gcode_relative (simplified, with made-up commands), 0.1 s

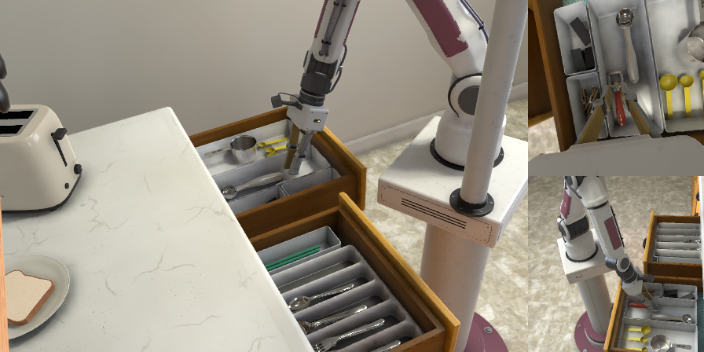R 390 206 71, 13 36 -93, 89 -45 -5, 20. Camera -291 1075 927, 52 -58 -62, -79 -61 -9

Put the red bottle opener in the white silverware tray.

G91 G1 X0.1 Y-0.2 Z-1.4
